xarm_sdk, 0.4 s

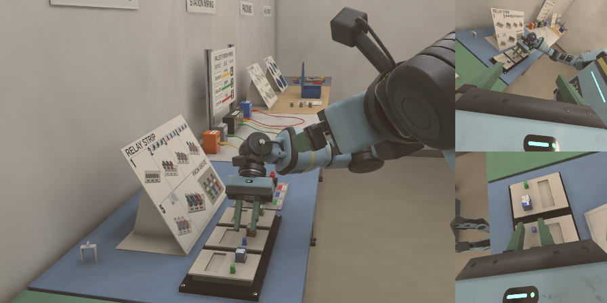R 516 -268 80, 18 66 -73, 97 -26 0, 28. L 417 180 425, 9 -94 -34, -94 -19 29, 110. Base. Camera 565 683 542, -1 -96 -28, -100 2 -3
right.set_servo_cartesian([516.0, -268.0, 80.4, 179.9, -43.4, 75.3])
right.set_gripper_position(216)
left.set_servo_cartesian([416.7, 179.6, 425.2, 139.0, -63.4, -40.4])
left.set_gripper_position(850)
base.move(0.0, 0.0, 0.0)

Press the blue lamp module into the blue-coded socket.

right.set_servo_cartesian([516.7, -267.3, 67.9, 179.8, -43.4, 75.3])
left.set_servo_cartesian([416.5, 179.5, 425.5, 139.0, -63.4, -40.4])
base.move(0.1, -0.1, 0.0)
